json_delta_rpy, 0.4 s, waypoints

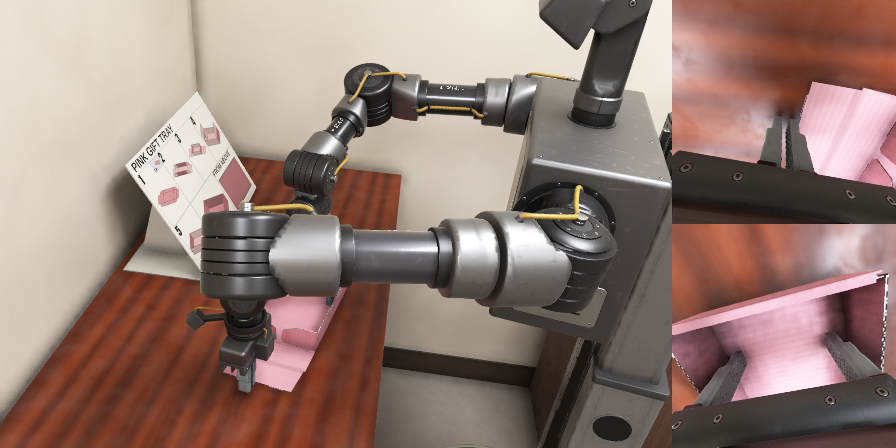R 495 -23 14, 0 0 -100, -100 2 0, 96. L 502 252 19, 0 2 -100, 1 -100 -2, 7. Base. Camera 166 918 830, 23 -81 -54, -95 -31 6

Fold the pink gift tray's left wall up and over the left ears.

{"right": {"position": {"x": -1.0, "y": -0.8, "z": -6.3}, "rotation": {"roll": -0.1, "pitch": 0.1, "yaw": 0.3}, "grip": 0.88}, "left": {"position": {"x": 0.8, "y": -9.1, "z": -8.5}, "rotation": {"roll": 0.0, "pitch": 0.1, "yaw": 0.3}, "grip": 0.08}, "base": {"forward": 0.2, "left": 0.0, "turn_left": 0.0}}
